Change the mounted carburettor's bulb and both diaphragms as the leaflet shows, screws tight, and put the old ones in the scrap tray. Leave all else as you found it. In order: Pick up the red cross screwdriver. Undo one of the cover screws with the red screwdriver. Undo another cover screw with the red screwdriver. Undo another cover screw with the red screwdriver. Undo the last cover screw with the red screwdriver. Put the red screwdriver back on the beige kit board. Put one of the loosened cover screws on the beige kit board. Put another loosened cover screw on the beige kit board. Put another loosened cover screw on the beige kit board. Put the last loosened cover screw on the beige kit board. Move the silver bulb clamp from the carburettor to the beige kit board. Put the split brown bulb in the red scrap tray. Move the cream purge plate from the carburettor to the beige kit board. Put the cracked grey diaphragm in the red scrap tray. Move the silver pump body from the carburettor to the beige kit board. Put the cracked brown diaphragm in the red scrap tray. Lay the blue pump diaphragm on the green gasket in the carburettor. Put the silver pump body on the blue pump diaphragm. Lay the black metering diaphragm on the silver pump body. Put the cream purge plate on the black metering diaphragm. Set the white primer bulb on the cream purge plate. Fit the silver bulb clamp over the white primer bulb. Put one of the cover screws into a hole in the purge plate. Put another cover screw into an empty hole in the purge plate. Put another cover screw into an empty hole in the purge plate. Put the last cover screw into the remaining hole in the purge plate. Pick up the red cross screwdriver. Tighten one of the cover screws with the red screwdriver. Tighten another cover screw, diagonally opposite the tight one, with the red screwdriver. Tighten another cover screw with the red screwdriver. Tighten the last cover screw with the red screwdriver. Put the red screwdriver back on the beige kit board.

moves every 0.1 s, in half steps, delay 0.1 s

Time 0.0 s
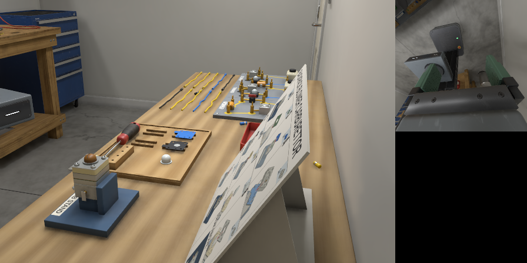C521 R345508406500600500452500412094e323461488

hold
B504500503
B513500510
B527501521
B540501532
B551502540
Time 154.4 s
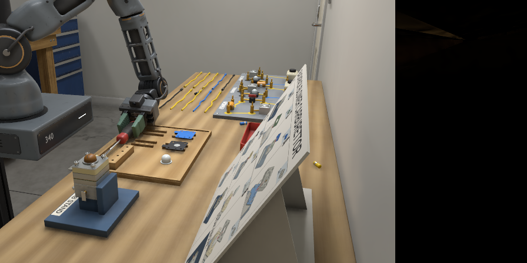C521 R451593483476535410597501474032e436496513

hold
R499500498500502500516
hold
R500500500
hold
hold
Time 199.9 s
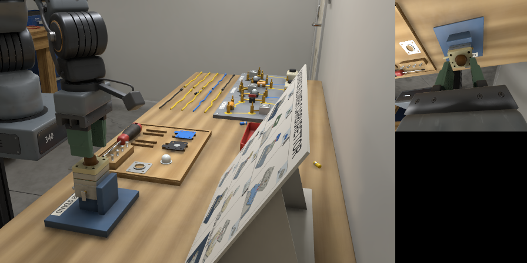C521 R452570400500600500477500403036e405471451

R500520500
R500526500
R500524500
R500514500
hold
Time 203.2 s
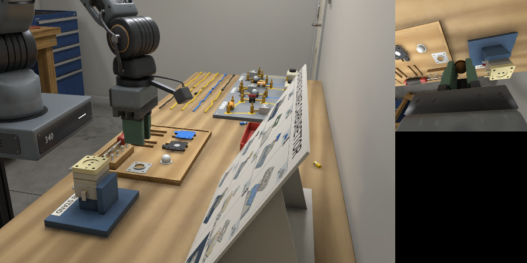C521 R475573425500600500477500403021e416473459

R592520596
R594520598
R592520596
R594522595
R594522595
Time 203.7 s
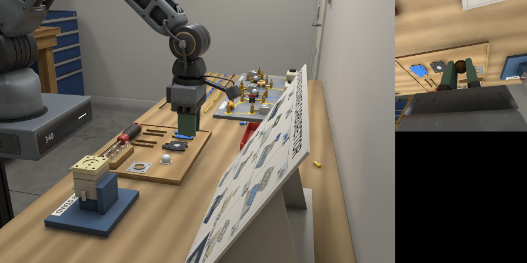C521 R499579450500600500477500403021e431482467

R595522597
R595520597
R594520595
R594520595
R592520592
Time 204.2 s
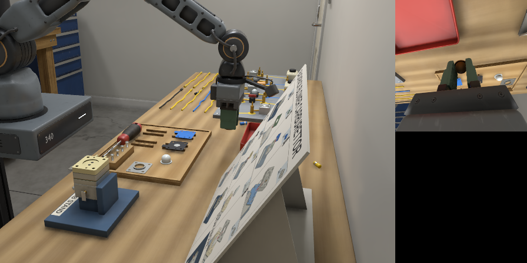C521 R523584476500600500477500403021e446498478

R589520589
R575522575
R559526559
R536536533
R515546514
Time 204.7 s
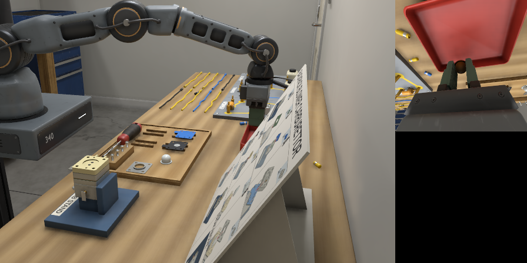C521 R539591494500600500478500403021e456527487

R504546502
R502538499
R500524497
hold
hold
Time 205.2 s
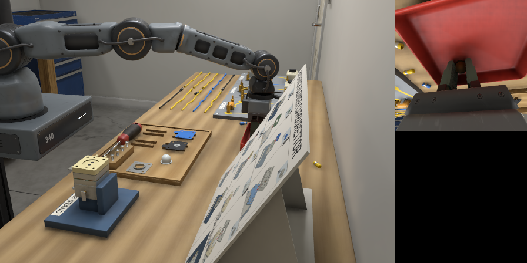C521 R540599494500600500477500403021e457532487

hold
R500500500500500500513
hold
hold
hold
hold
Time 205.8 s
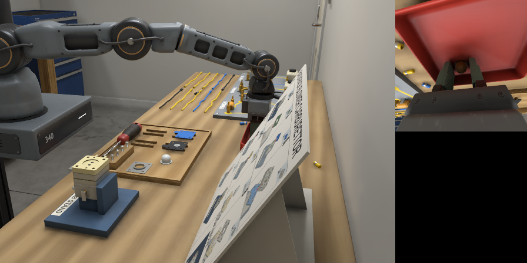C521 R540599494500600500477500403034e457532487

hold
R500486500500500500522
R500468500
R500444500
R497434495500502500500
R478444476500512500500
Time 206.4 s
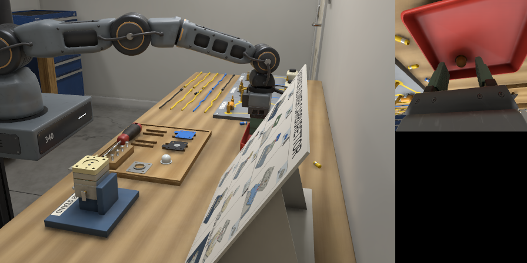C521 R540590494500600500477500403056e456526487

R456464455500522500500
R436474433500532500500
R420480417500540500500
R408484408500546500500
R406486405500546503500
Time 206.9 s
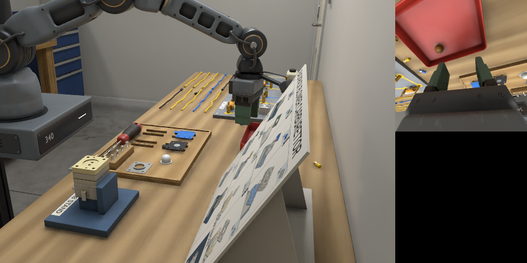C521 R525582478501600500453501412056e445497478

R406486405500546503500
R408486404500546503500
R406484405500546500500
R409484405500546500500
R410486407500546503500
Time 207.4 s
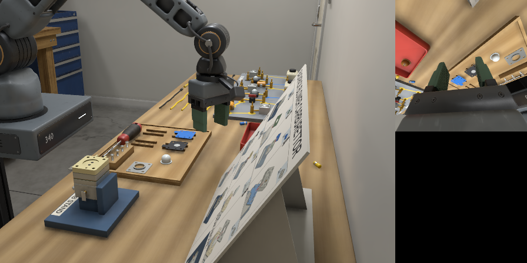C521 R501578453502600500421501439056e430481467

R409486405500546503500
R409486405500546503500
R408484404501546502500
R409484405500546500500
R408484404498546501500
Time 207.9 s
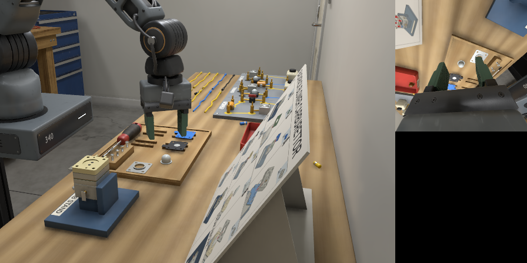C521 R478574428501600501403501477056e416473459

R410484404500546503500
R412486406500546503500
R421490416498540501500
R434494431500532500500
R460504457501520502500
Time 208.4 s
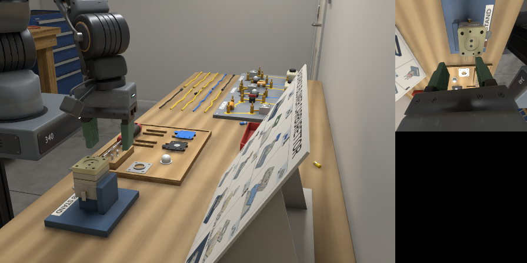C521 R456570404501600500401501516056e406471452

R481514479500510503500
R495514493
hold
R502502499
hold
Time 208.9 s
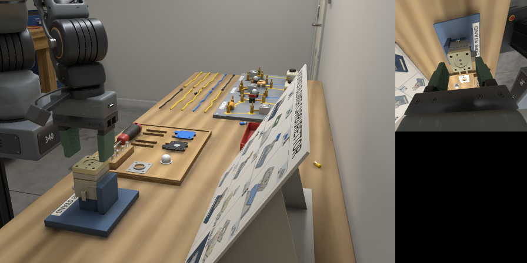C521 R452572400500600500403500523056e406472450

hold
R500508500
R501518502
R501524502
R500522500
R500516500
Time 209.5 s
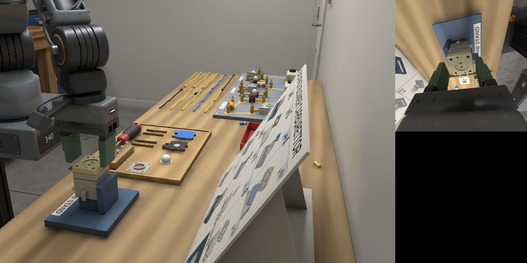C521 R452576400500600500403500523056e408473449

hold
hold
hold
R500500500500500500496
hold
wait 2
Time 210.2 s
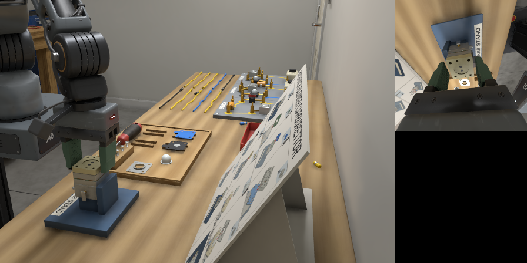C521 R452577400500600500403500523053e408474448

R500498500500500500496
hold
R500500500500500500496
hold
R500500500500500500496
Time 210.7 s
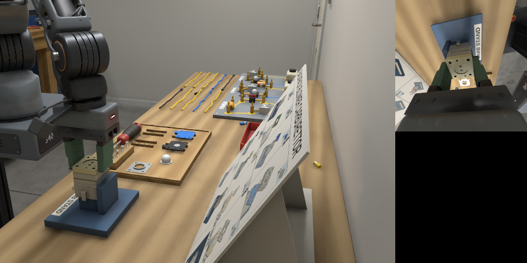C521 R452577400500600500403500523046e408474448

hold
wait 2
R500486500
R500472503
R503464515
R508468536
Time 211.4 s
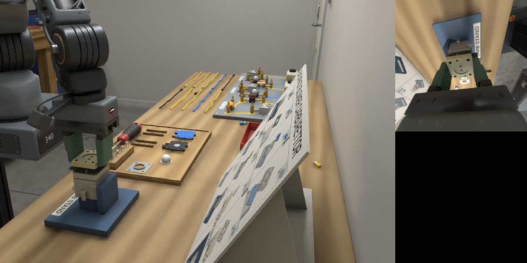C521 R452572401500600500403500523046e406472451

R515488573
R520512605
R523528623
R524530625
R523532626
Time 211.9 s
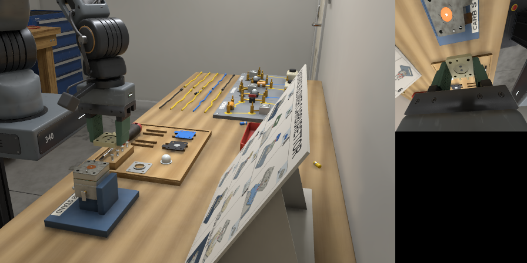C521 R457575427500600499403500523046e406467462

R523532626
R524534628
R524532625
R524532620
R522532614
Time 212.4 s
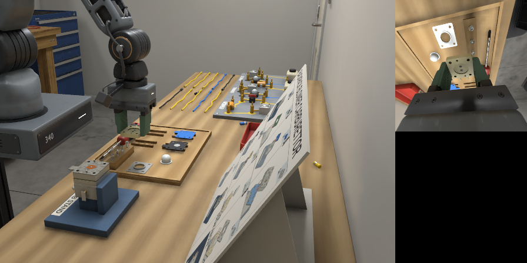C521 R463583460500600499403500523046e411468473

R518530588
R511528558
R506532530
R504536512
R501536502
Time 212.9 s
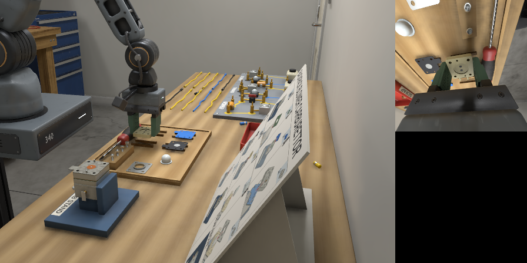C521 R465592474500600500403500523046e418471477

R502530499
R500518500
R500506500
hold
hold
R500500500500500500510
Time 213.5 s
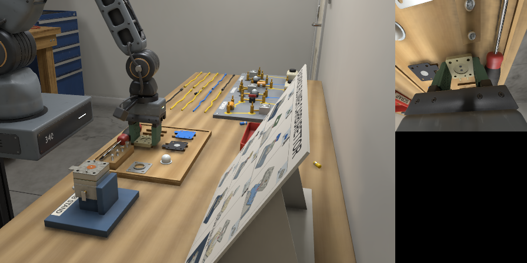C521 R465596474500600500403500523046e422473477

hold
hold
hold
hold
hold
hold
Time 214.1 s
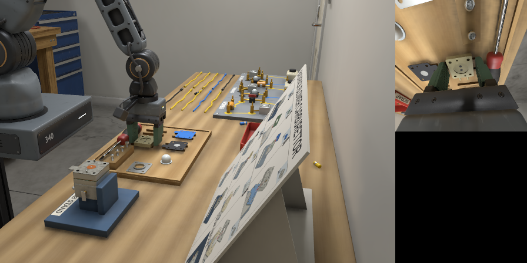C521 R465596474500600500403500523056e422473477

R500486500
R500470497500498500500
R494458485500490500500
R487454465500478500500
R477458433500460500500
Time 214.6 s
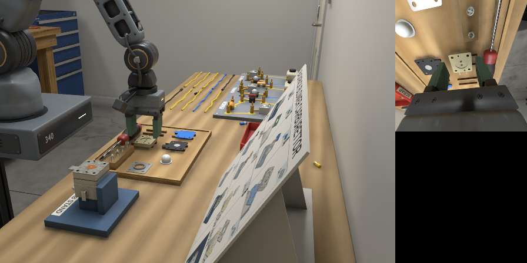C521 R464588470500600500401500515056e415469476

R466466404500442500500
R461470386500432500500
R460468381500428500500
R459468382498426501500
R459470382498426501500
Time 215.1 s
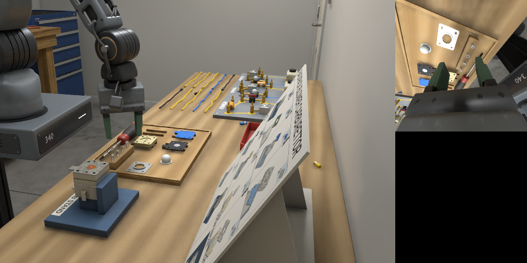C521 R455579442501600501410501457056e404466467

R458470378498426501500
R458472375498426501500
R459476380498428501500
R460480384500430500500
R465488402500440500500
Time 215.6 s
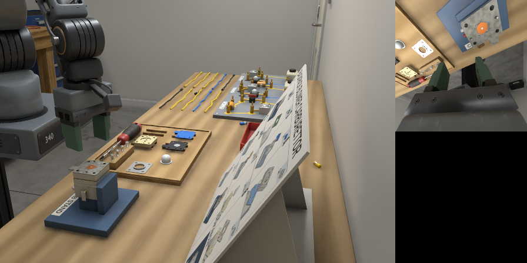C521 R444572411501600501454501411056e400467457

R472496422498452501500
R485506452497470500500
R494514477
R498512494498496501500
hold
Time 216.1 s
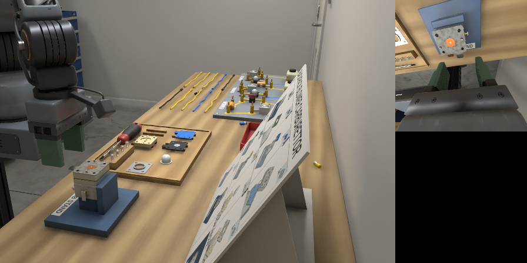C521 R440574399501600500477500403056e401469451

hold
hold
R500510500500500500496
R501520502
R501526502
R500522500
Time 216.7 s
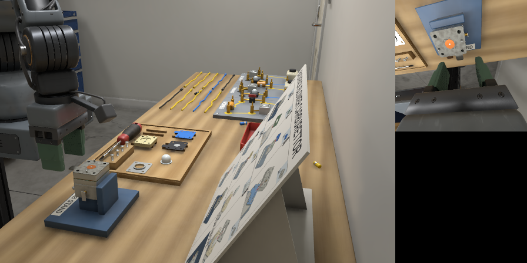C521 R441576400500600500478500403056e402471450

R500514500
R500504500500500500496
hold
R500500500500500500496
hold
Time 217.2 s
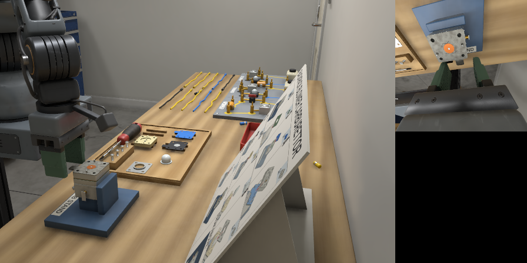C521 R441579400500600500478500403044e403471449

R500500500500500500496
hold
R500500500500500500496
hold
R500500500500500500496
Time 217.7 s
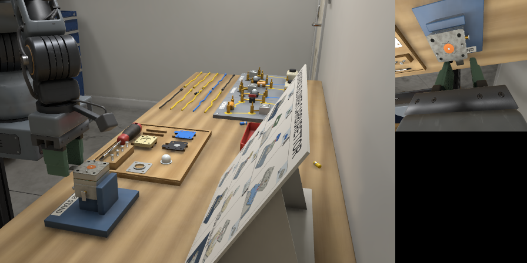C521 R441579400500600500478500403036e403471449

hold
R498500501500500500496
hold
R500500500500500500494
hold
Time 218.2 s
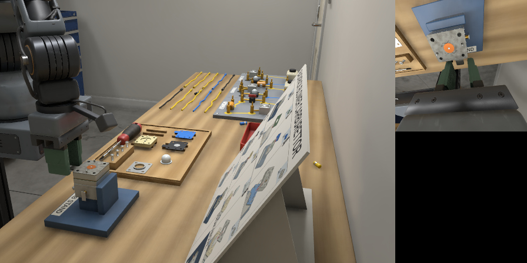C521 R440579400500600500478500403024e403471449

R500500500500500500494
hold
R500500500500500500494
hold
hold
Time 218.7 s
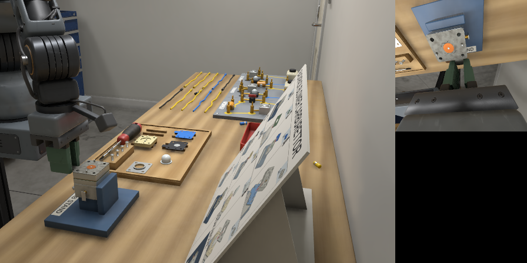C521 R440579400500600500478500403013e403471449

hold
R500500500500500500496
R500500500500500500504
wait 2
R500486500
R503470500
R508456504
R519454513
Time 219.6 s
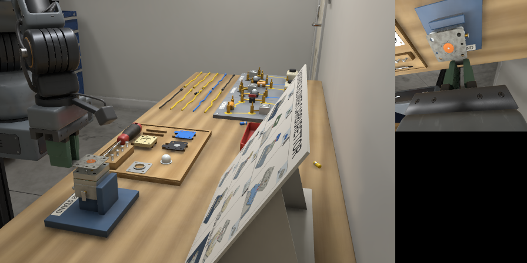C521 R441574400500600500478500403013e401469452

R547474535
R576498559
R595514572
R600516576
R600518576
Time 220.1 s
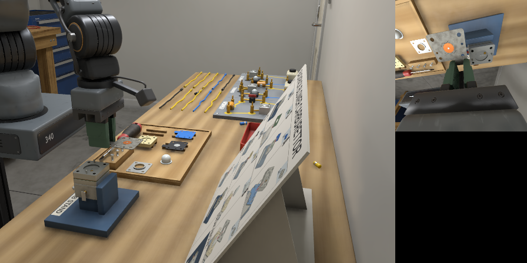C521 R460572415500600500478500403013e408470457

R603518577
R604520578
R600520576
R600522576
R601524578
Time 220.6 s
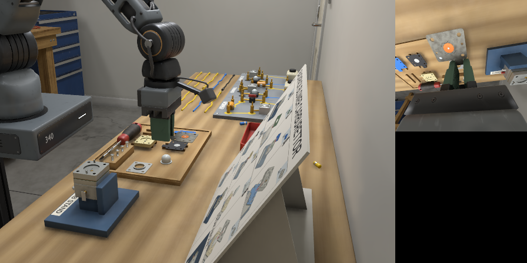C521 R486577436500600500478500403013e423477462

R601524578
R601522578
R602522575
R602524575
R602524575
